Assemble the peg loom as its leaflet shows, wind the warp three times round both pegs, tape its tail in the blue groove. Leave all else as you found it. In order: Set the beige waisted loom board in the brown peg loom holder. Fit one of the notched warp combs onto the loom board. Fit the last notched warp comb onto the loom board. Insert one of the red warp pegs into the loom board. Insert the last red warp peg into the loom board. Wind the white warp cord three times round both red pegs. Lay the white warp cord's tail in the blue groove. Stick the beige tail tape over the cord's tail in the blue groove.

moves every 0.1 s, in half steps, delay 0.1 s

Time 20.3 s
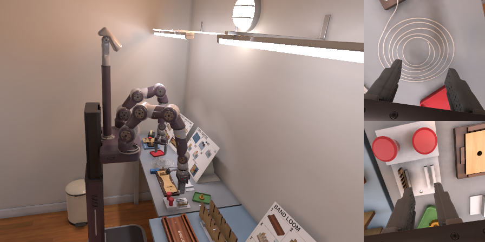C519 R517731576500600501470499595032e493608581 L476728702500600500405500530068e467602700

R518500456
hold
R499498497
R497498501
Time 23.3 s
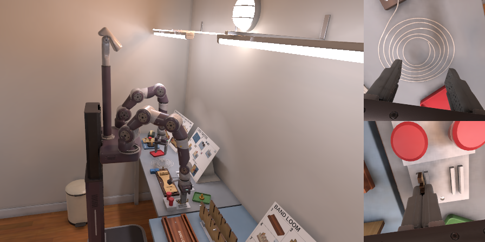C519 R519739571500600500470500595005e496616577 L476728702500600500405500530068e467602700

R477450540
R463472564
R456490582502500501500
R452500591
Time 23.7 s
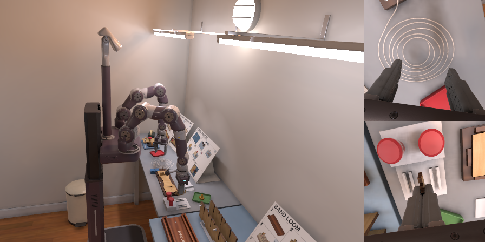C519 R513732583500600499470501595005e493608586 L476728702500600500405500530068e467602700

R450506594
R448506593e484500569
R450506592
R453506587
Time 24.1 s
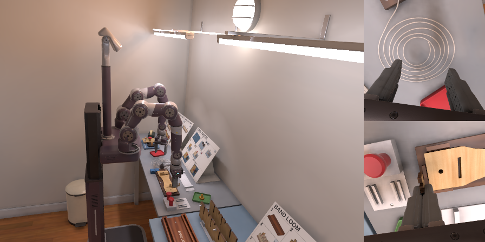C519 R504733600500600500470500595005e491607597 L476728702500600500405500530068e467602700

R462508566
R475512544e458518529
R490508522
hold
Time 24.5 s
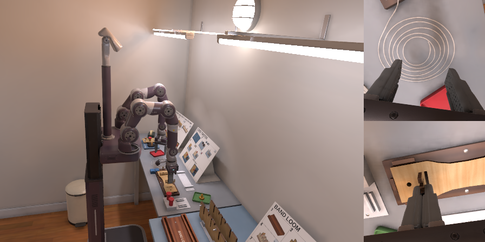C519 R497736612500600500470500595005e484610608 L476728702500600500405500530068e467602700

hold
R498500499
hold
hold
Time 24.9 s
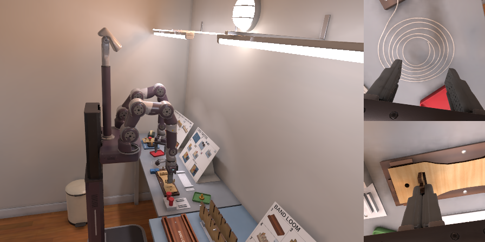C519 R497736612500600500470500595005e484610608 L476728702500600500405500530068e467602700

R497516501
R496532502
R497534501
R499526502
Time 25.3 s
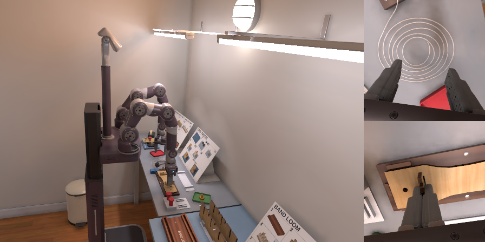C519 R497741612500600500470500595005e486615609 L476728702500600500405500530068e467602700

R497522501
R497518501
R498510499
hold
